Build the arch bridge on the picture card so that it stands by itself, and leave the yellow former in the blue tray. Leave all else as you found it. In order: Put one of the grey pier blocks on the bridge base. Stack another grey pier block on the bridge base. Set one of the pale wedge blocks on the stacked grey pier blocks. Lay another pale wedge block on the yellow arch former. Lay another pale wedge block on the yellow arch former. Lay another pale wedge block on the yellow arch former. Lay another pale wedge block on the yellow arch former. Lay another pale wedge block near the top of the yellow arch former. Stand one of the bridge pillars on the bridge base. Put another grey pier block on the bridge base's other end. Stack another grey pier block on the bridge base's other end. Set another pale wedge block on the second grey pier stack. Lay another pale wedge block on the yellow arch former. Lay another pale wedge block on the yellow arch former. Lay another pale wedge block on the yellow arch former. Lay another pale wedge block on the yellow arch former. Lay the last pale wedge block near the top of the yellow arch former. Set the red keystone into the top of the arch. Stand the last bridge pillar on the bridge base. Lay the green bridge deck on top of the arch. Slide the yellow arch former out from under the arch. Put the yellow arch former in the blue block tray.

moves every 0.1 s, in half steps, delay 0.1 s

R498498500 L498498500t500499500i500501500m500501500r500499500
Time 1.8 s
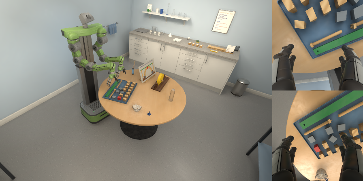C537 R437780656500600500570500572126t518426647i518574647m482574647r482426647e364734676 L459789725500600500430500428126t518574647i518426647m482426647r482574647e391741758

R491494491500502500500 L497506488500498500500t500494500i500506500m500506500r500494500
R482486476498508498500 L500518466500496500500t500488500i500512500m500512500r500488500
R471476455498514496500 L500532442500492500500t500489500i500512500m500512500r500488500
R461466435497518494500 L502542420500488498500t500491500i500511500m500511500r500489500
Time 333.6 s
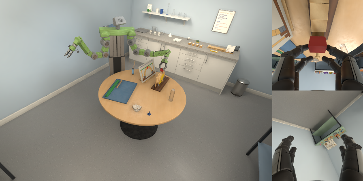C537 R287713702444571458525466409126t518426647i518574647m482574647r482426647e357732755 L610764740474585454588500452041t518528647i518471647m482479645r482521645e554727793

L500512502500498498500m500497501r500503501
L500524500i500504499
L500530500t500496499i500505499
L500530502t500494499i500508499m500502500r500498500
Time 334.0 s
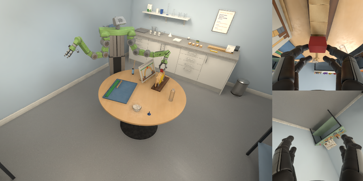C537 R287713702444571458525466409126t518426647i518574647m482574647r482426647e357732755 L610767740475585454588500453041t518528647i518471647m482476646r482524646e554729793

L498528502i500509498m500503499r500496499
L498524502t500494499
L498518502t500495499i500508499m500501500r500499500
L500512502t500496499i500506499m500499500r500502500
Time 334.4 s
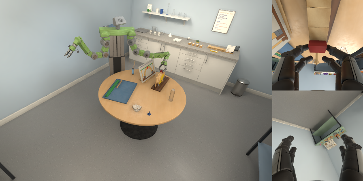C537 R287713702444571458525466409126t518426647i518574647m482574647r482426647e357732755 L610773740475585454588500453041t518528647i518471647m482479645r482521645e553733793

L500508502m500498501
L500508502t500497499i500505498m500497500r500503500
L498508502i500505499
L498508502i500504499m500498500
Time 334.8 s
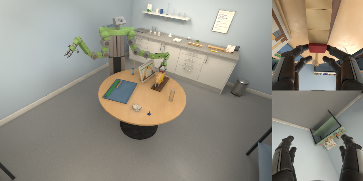C537 R287714702444571458525466409126t518426647i518574647m482574647r482426647e357732755 L610775740475585454588500453041t518528647i518471647m482477646r482523646e553734793

L500508504t500494499i500507499m500502500r500498500
L500508502t500491498i500513497m500508498r500493498
Lt500488497i500517496m500512497r500489497
Lt500490497i500515496m500508498r500492498
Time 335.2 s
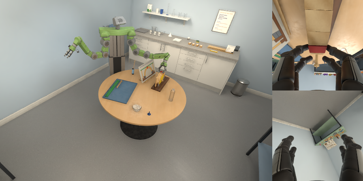C537 R287714702444571458525466409126t518426647i518574647m482574647r482426647e357732755 L610777740476585454588500453040t518527647i518471647m482480645r482520645e553735793

Lt500492498i500512497m500501500r500499500
Lt500494499i500509498m500495502r500505502
Lt500496499i500506499m500495501r500504501
Lt500499500i500502500m500501500r500499500
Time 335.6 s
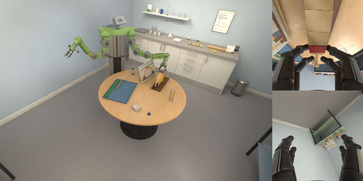C537 R287714702444571458525466409126t518426647i518574647m482574647r482426647e357732755 L610777740476585454588500453040t518528647i518471647m482483645r482518645e553735793

Lt500500499i500499500m500503499r500497499
Lt500501500i500499500m500502499r500498499
Lt500502500i500498500m500500499r500501499
Lt500502500i500498500m500498500r500502500
Lt500505500i500495500m500492501r500508501
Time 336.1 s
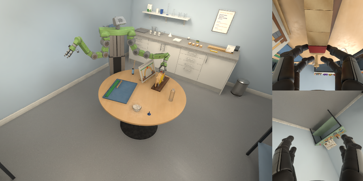C537 R287714702444571458525466409126t518426647i518574647m482574647r482426647e357732755 L610777740476585454588500453045t518530647i518469647m482484644r482517644e553735793

Lt500505500i500495500m500485502r500514502
Lt500503500i500497500m500485502r500514502
Li500500499r500511502
Li500501500m500494501
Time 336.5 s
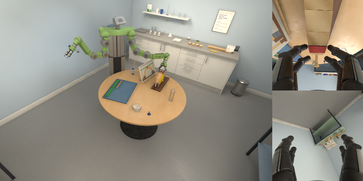C537 R287714702444571458525466409126t518426647i518574647m482574647r482426647e357732755 L610777740476585454588500453053t518534647i518465647m482470646r482530646e553735793

hold
hold
Lr500501500
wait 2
L498482502
L498462502t500497500i500503500m500503500r500497500
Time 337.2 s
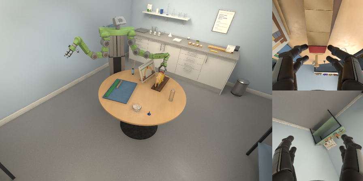C537 R287714702444571458525466409126t518426647i518574647m482574647r482426647e357732755 L610777740475585454588500453053t518534647i518466647m482466646r482534647e553735793

L492444495t500491500i500509500m500508500r500492500
L486438482500500498500t500488500i500512500m500512500r500488500
L467456450504500498500t500489500i500512500m500511500r500488500
L450480422506500497500t500492498i500513497m500512497r500488497
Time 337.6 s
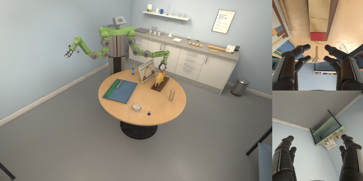C537 R287713702444571458525466409126t518426647i518574647m482574647r482426647e357732755 L608766737477586454588499453034t518525647i518474647m482474646r482526647e553730792

L439494407508500497500t500498500i500502500m500501500r500499500
L437498407509500495500t500496499i500506498m500505499r500495499
L437498409509500495500t500487495i500517493m500517494r500483494
L435498413508498497500t500498499i500504499m500503499r500497499
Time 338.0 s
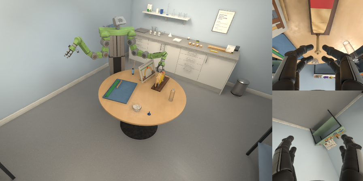C537 R287714702444571458525466409126t518426647i518574647m482574647r482426647e357732755 L596765717480589460588499453020t518518646i518482645m482481645r482519646e546731782

L428496420506498497500t500504502i500494502m500495502r500505502
L419498427507500495500
L410500436509500495500
L405498444509500495500i500497501m500498501
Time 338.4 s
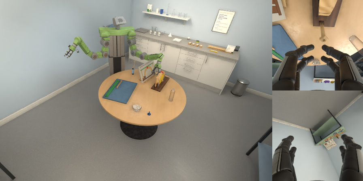C537 R287714702444571458525466409126t518426647i518574647m482574647r482426647e357733755 L580765700483592465589499454021t518519647i518482646m482481646r482519646e538731772

L400498455508500497500t500501500
L395498465508500497500
L395500469508500497500
L394500471508500497500
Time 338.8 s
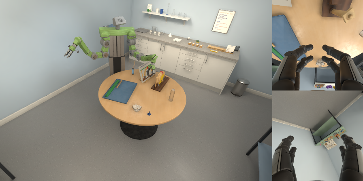C537 R287714702444571458525466409126t518426647i518574647m482574647r482426647e357732755 L559765690486595471589499454024t518520647i518480646m482480647r482520647e527733767

L395500469508500497500
L395500469508500497500e450502481
L395498469508500497500e450500479
L394498471508500497500e450496475
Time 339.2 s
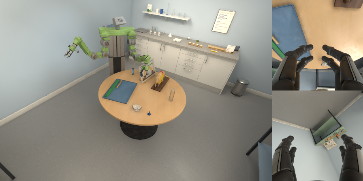C537 R287714702444571458525466409126t518426647i518574647m482574647r482426647e357733755 L536765683489597477589499455024t518520647i518480646m482480647r482520647e515734763

L395498469508500497500
L394500471508500497500
L394500473509498495500
L394504477509498495500
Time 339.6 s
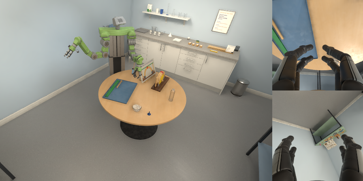C537 R287714702444571458525466409126t518426647i518574647m482574647r482426647e357733755 L514765676492598484589499455024t518520647i518480646m482480647r482520647e505732758

L393508485506500497500
L392512495506500497500
L394516509508500497500
L397520519508500497500
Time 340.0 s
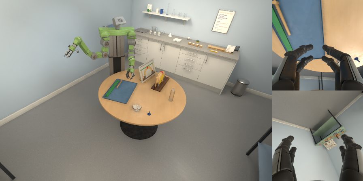C537 R287714702444571458525466409126t518426647i518574647m482574647r482426647e357733755 L491768673496599490590499456024t518520647i518480646m482480647r482520647e494729754

L400528530506500497500
L402530536506500497500
L401532540506500499500
L403532540508500499500
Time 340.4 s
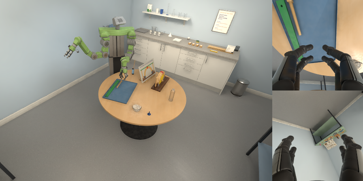C537 R287714702444571458525466409126t518426647i518574647m482574647r482426647e357733755 L469774679499600495590499456024t518520647i518480646m482480647r482520647e483730756

Re502500498 L405532538508500499500e457512508
L412528535506500497500
L431524529504500498500
L454514521504500500500
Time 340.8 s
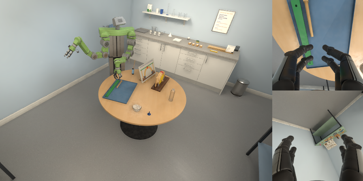C537 R287714702444571458525466409126t518426647i518574647m482574647r482426647e357733755 L449780686502600500590499456024t518520647i518480646m482480647r482520647e474732758

L478508514
hold
hold
hold
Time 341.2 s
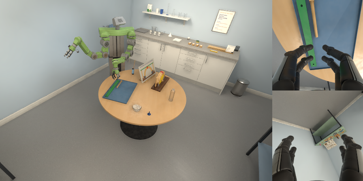C537 R287714702444571458525466409126t518426647i518574647m482574647r482426647e357732755 L445782688501600501590499456024t518520647i518480646m482480647r482520647e471732759

hold
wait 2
L504498502
hold
hold
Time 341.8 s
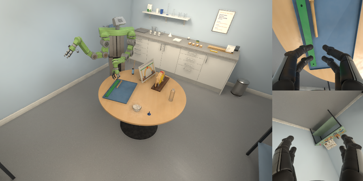C537 R287714702444571458525466409126t518426647i518574647m482574647r482426647e357732755 L445782688501600501590500456024t518520647i518480646m482480647r482520647e471732759

L502498504
hold
B496501503
B484502510
B469503520
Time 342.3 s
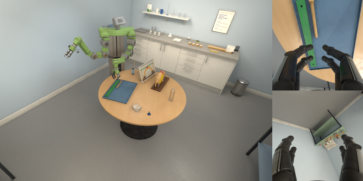C537 R288714701444571458525466409126t518426647i518574647m482574647r482426647e357732755 L446782689501600502590500456024t518520647i518480646m482480647r482520647e471732759

B455503528
B447504533
B445504533
B451504530
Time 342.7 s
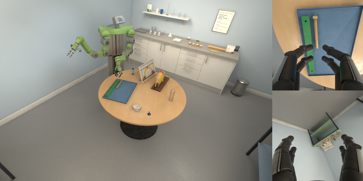C537 R293713710448571453533465412126t518426647i518574647m482574647r482426647e358732767 L452782710501600501593500464024t518520647i518480646m482480647r482520647e472733779

B462503524
B478502515
hold
hold
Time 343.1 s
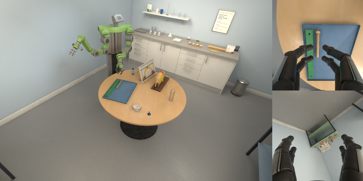C537 R296713716451571449538465414126t518426647i518574647m482574647r482426647e359732777 L455781725501600501595499470024t518520647i518480646m482480647r482520647e471732797

hold
hold
hold
hold
